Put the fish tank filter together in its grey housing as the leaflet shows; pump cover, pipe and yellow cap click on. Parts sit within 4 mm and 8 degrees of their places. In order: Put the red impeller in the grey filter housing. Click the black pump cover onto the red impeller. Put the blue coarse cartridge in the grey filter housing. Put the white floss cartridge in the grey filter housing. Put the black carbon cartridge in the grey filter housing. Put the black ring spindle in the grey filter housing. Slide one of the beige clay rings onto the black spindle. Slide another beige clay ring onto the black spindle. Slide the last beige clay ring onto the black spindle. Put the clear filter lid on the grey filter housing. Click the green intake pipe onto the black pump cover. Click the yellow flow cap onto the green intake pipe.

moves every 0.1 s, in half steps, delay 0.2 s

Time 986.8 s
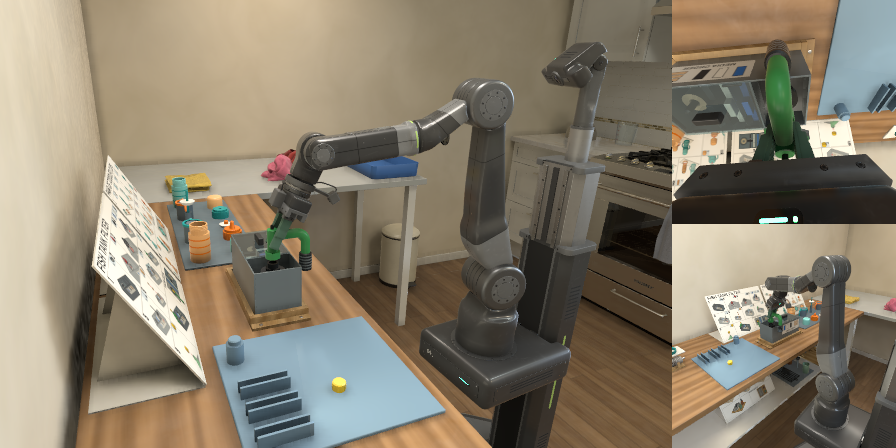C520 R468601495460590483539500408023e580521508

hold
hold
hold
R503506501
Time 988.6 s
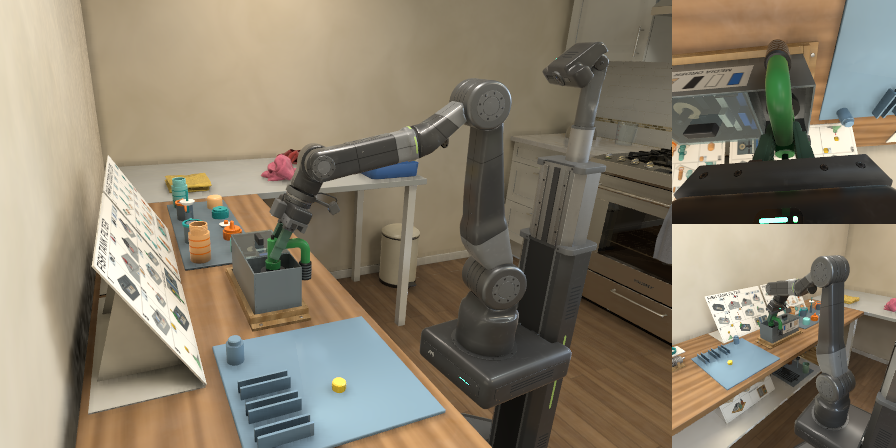C520 R468607495459590483539501408023e578521508

R502506499
R503502501
R503500501
R503496501
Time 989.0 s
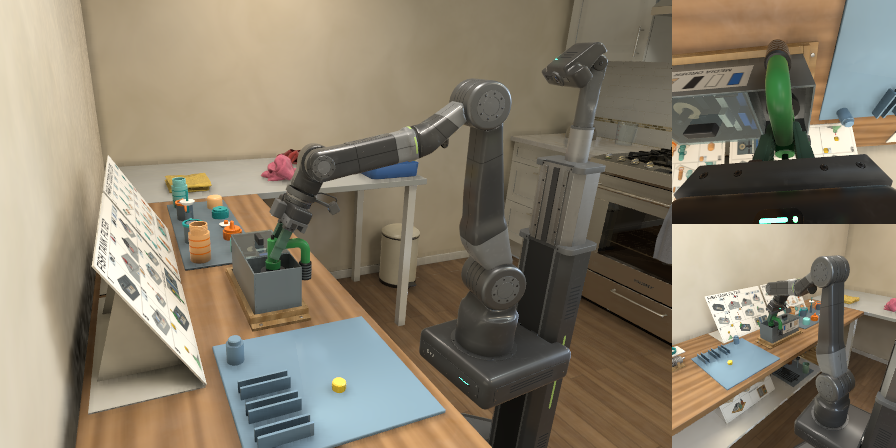C520 R468607495459589483539500408023e579521508

R503494501
hold
R503492501499500503500
hold
hold
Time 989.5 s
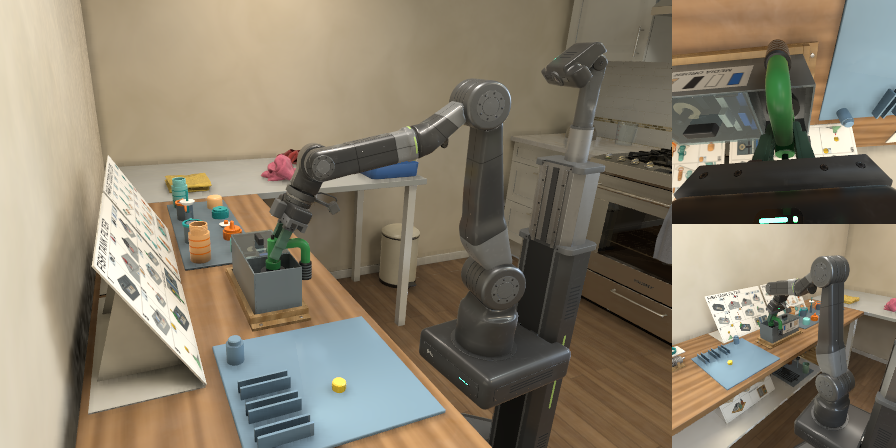C520 R468607495459590483539500408023e579521508

hold
hold
R503494501499500503519
hold
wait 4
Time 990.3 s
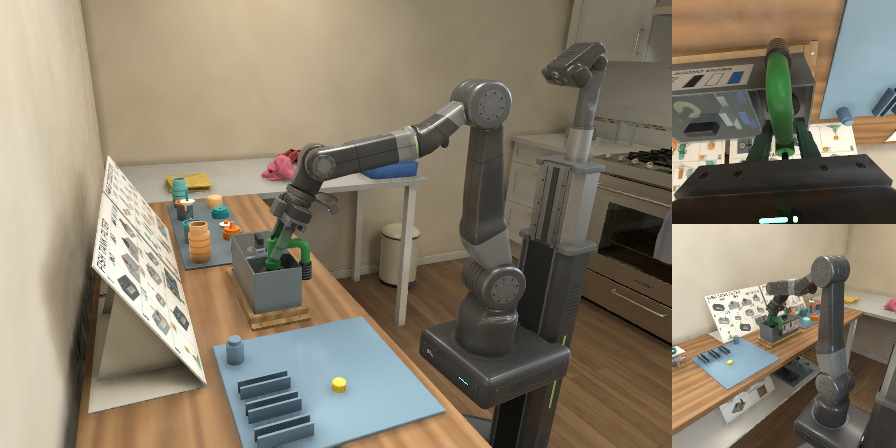C520 R468606495458589483539501408042e579521508

R502492499
R502474499
R502446499
R502418499
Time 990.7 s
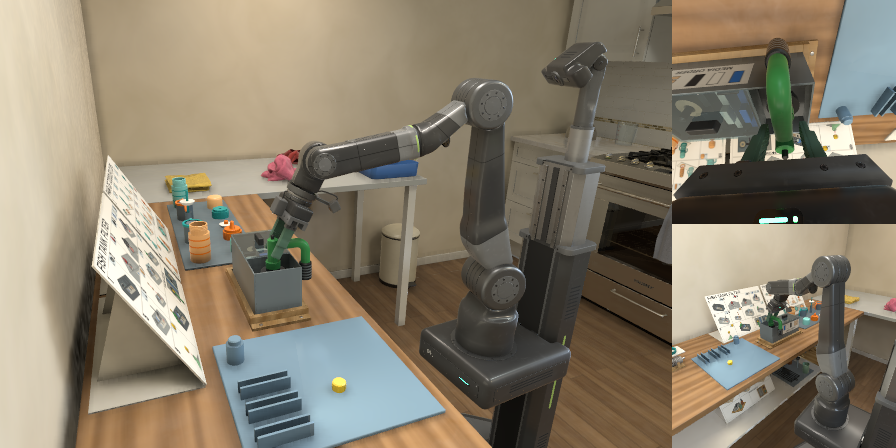C520 R468605495458589483539501408042e580521508

R514418478500500500508
R533446444
R545482419502494499500
R549518412501486497500
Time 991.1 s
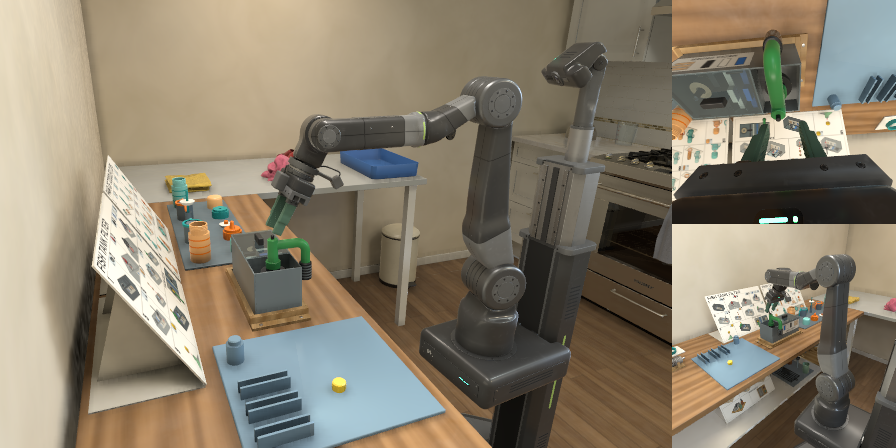C520 R470589492458589483539501408042e584520509

R549540412501482497500
R550550413501482497500
R550554416499486498500
R548556417499488498500
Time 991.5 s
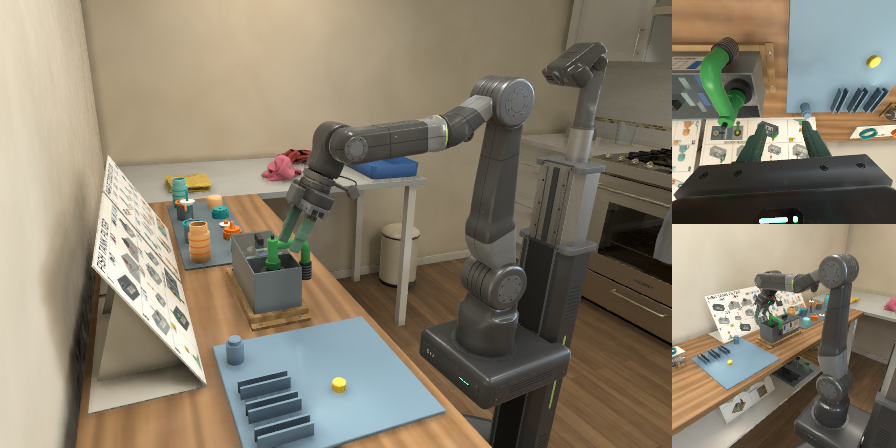C520 R480594473461590480548501412050e590519508

R548558417501488497500
R548558417501488497500
R546558418499488498500
R548558417499488498500
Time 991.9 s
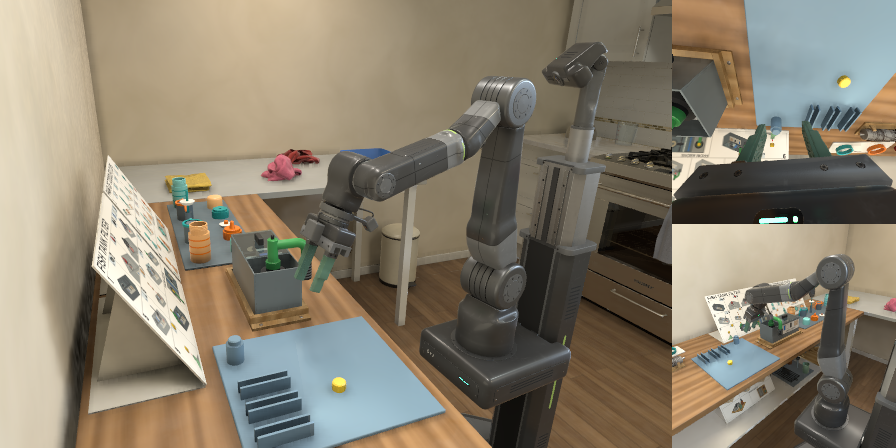C520 R491607454465591477556501417050e590520505

R546558418499486498500
R547558420499484498500
R541556429501486497500
R531550446
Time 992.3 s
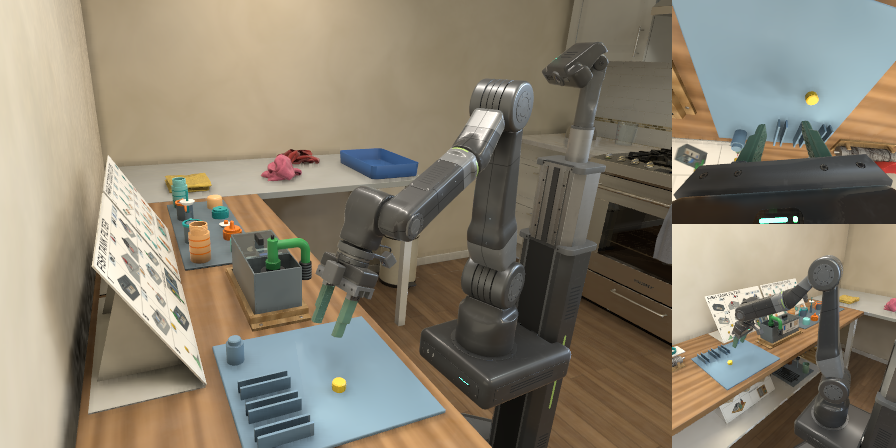C520 R501620436468591474564500423050e587521498

R520538465
R512524485
R503512498
hold
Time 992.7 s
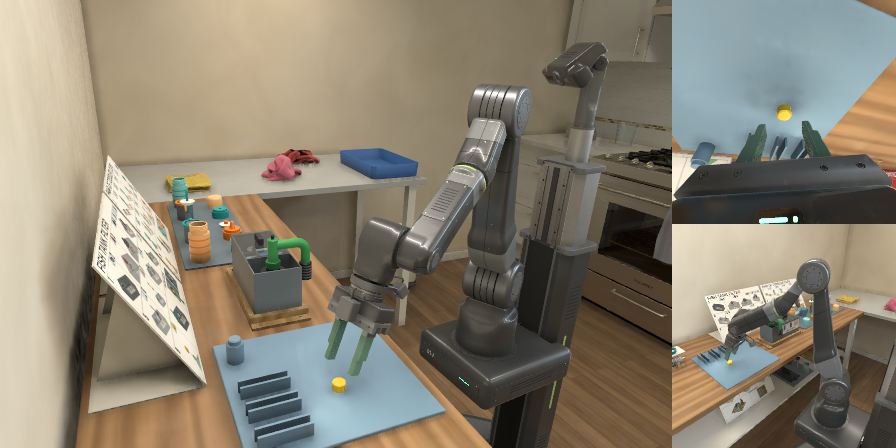C520 R507630425470591473568500426050e583523490

hold
hold
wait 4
R498510501
R496522501
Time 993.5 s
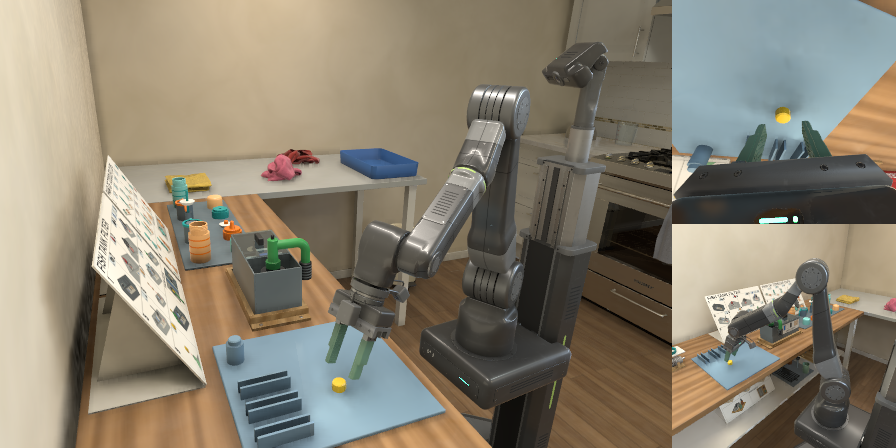C520 R507631425470591473568500426050e583523489

R493532497
R495532496
R499522498
R500510500
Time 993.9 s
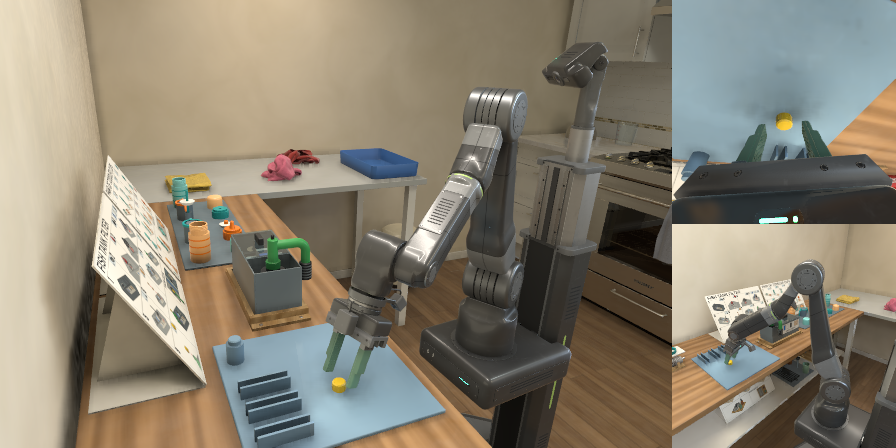C520 R506636425470591473568500426050e580524486

hold
R501500502
R501500502498500501460
R501498502498500501460
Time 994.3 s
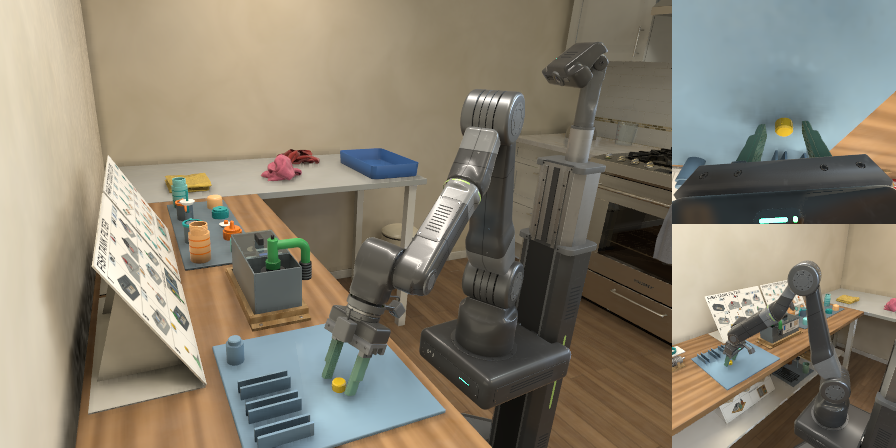C520 R506638424470591473568500426050e579525484

R501498502500500500460
hold
R501500502500500500469
hold
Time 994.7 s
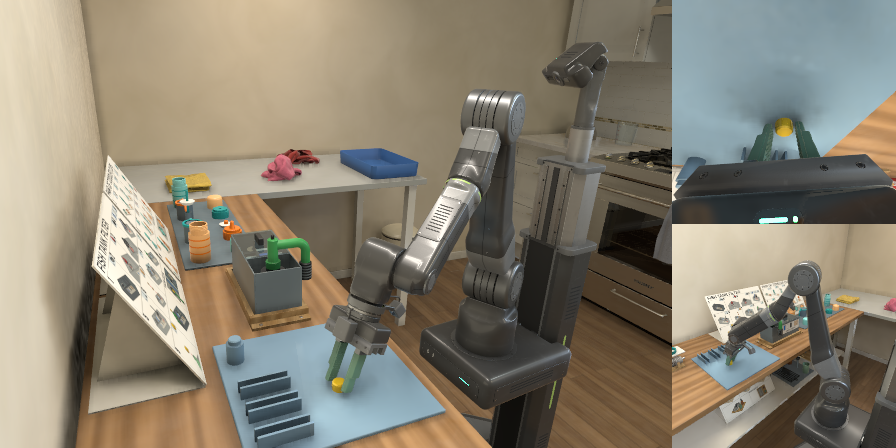C520 R506638424470591472568500426024e579525484

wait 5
R499482503
R497462509
R485446534500502500500
R468438560500506500500
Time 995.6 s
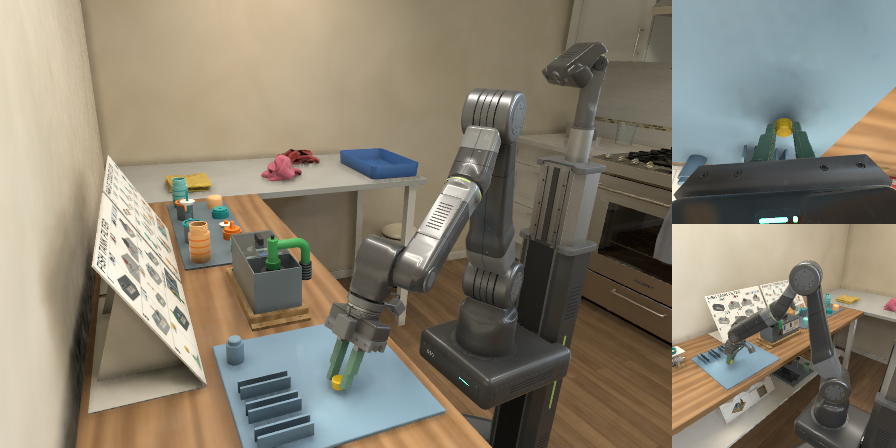C520 R506637425470591472568500426024e579525485

R460438577500510500500
R458442584500512500500
R456442585501512502500
R454442586501512502500
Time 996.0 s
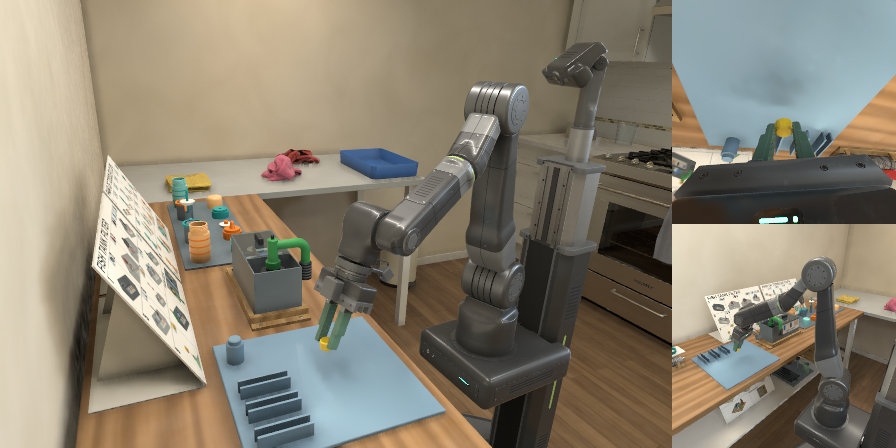C520 R499623438469591473564499423024e583522495

R453444584501512502500
R456444585502512499500
R456444585502512499500
R454442586501512502500
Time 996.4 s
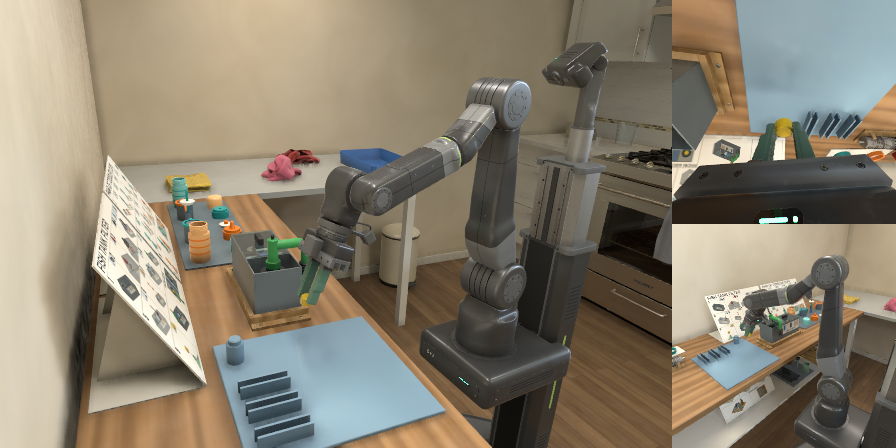C520 R488611457466591476557500418024e587520503

R453444584501512502500
R455444583500512500500
R456446585500512500500
R458448584501514502500
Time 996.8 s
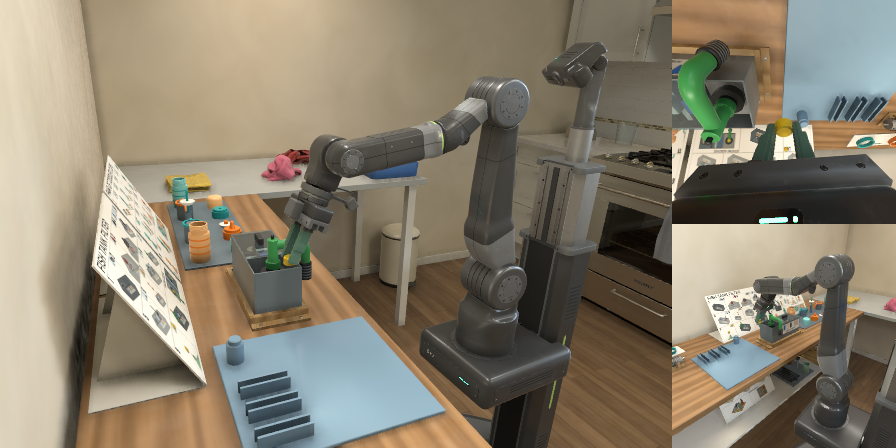C520 R480600473464591479550500414024e587520506

R461460572501512502500
R470474556
R483492533
R494502513
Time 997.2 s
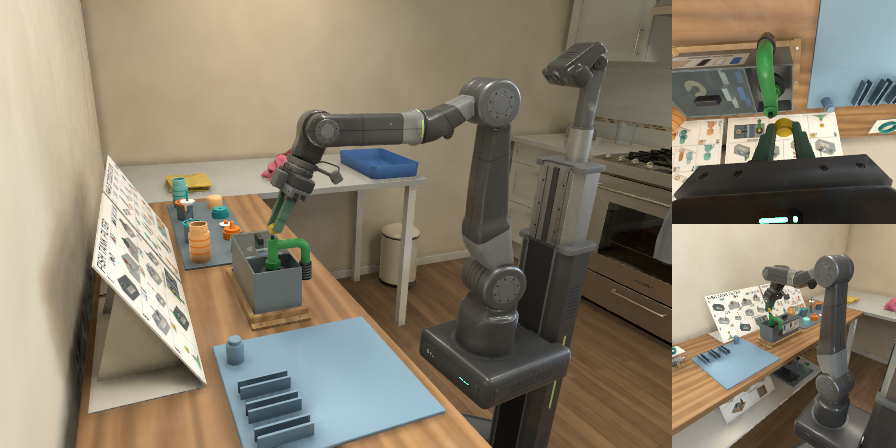C520 R469588492462591482542500409024e583520508

R499504503
hold
hold
hold
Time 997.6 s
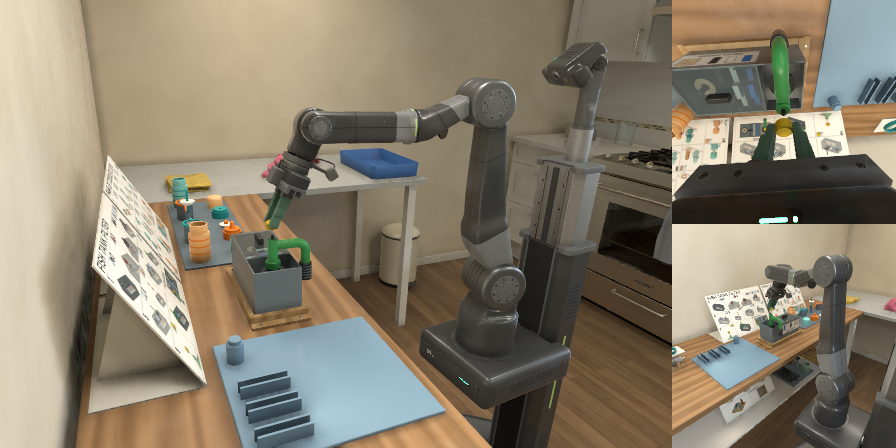C520 R467589495462591483542500409024e581521509

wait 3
R503500498
hold
R503498501
hold
hold
R502504499
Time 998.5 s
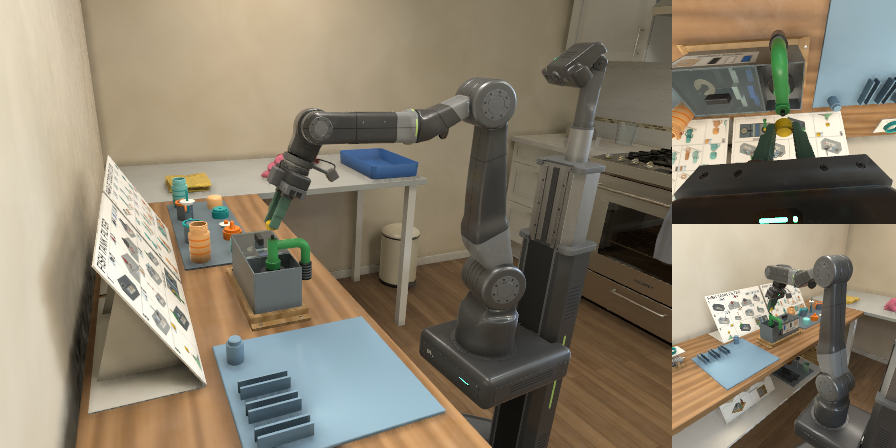C520 R468589495462591483542500409024e581521509

R502508499
hold
R501502502
hold
hold
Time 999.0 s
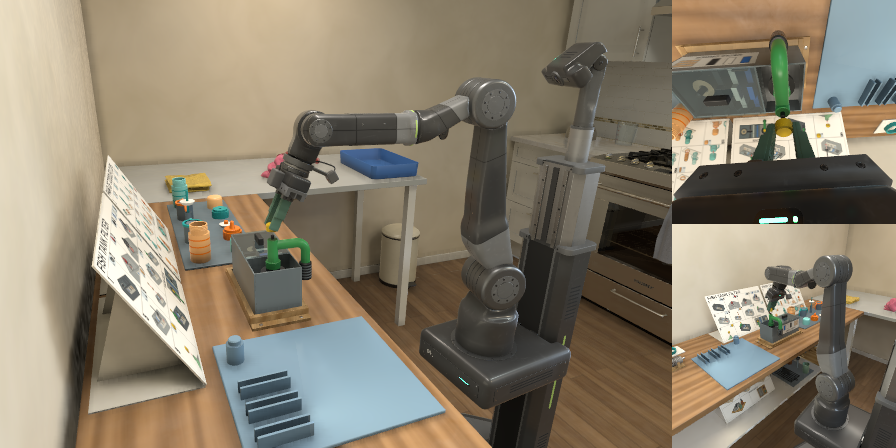C520 R468590495462591483542500409024e581521509

hold
R502506499501500497500
R501512502
R501518502
R503520501
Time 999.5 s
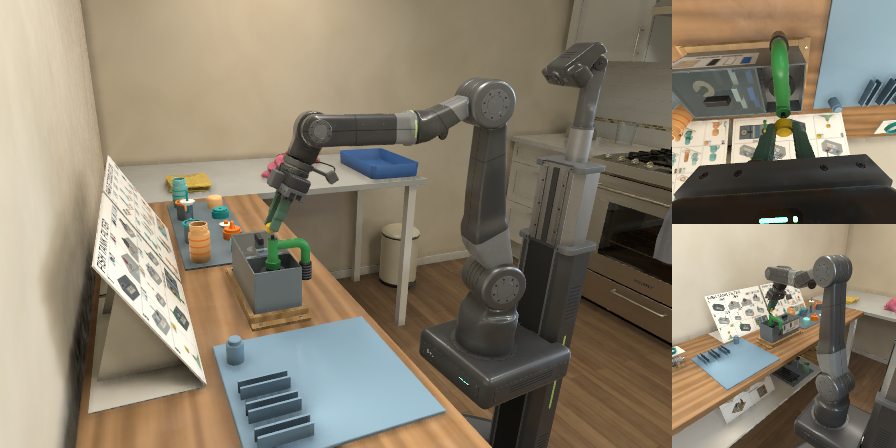C520 R468591495463591483542500409024e581521509

R502516499
R502512499
R500506500
hold
